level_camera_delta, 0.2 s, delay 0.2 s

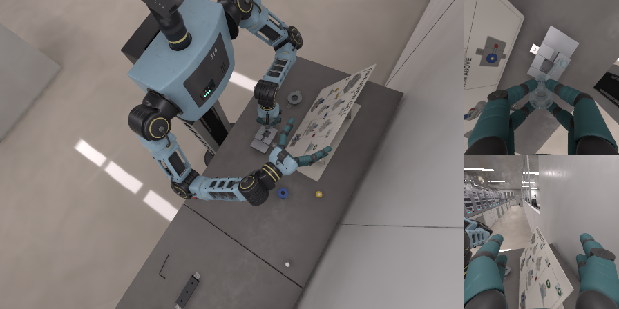R 101 625 237, 73 7 68, 68 1 -73, 112, tips 19 -66 131, 19 66 131, -19 66 131, -19 -66 131. L -7 858 420, 1 100 1, -100 1 9, 10, tips 19 13 130, 19 -13 130, -19 -14 130, -19 13 130. Base. Camera 995, -18 94 30, 98 19 0

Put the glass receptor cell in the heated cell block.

R500500500500500500500 L481508477499483500490t500495498i500509497m500511496r500489496 B500500500
